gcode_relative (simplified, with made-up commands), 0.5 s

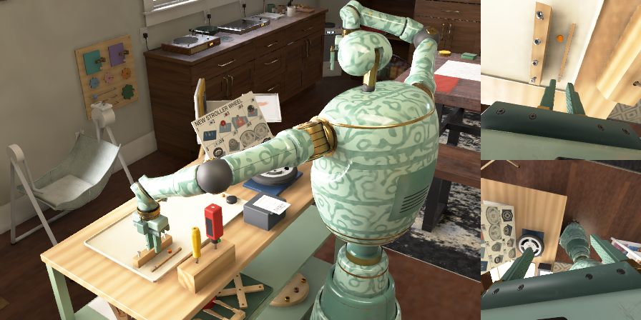R 407 -300 450, 0 0 -100, -74 -67 0, 110. L 300 646 90, 0 0 -100, -95 -32 0, 20. Base. Camera -869 1116 1050, 72 -50 -47, -58 -81 -3

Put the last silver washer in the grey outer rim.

T2 G91 G1 X-3.5 Y8.6 Z-36.7 A0.0 B0.5 C-0.5 S20.4
